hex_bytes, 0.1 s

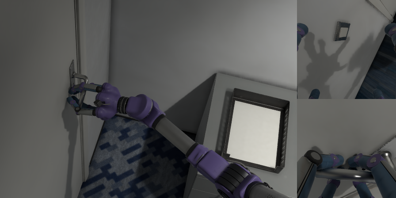R -137 1465 1016, -92 23 31, 34 9 94, 19, tips 0 -21 177, 16 2 178, 0 17 179, -17 0 179. L -204 1132 73, -60 79 12, 57 31 76, 195, tips 0 110 179, 110 0 179, 0 -110 179, -110 0 179. Camera 2420, 7 82 57, 100 -9 0

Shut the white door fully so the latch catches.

80D7E880481B800838E6E80081F7E77C37E27E68008008008008008007FF7FF800800800800000800800800800800800800800800800800800
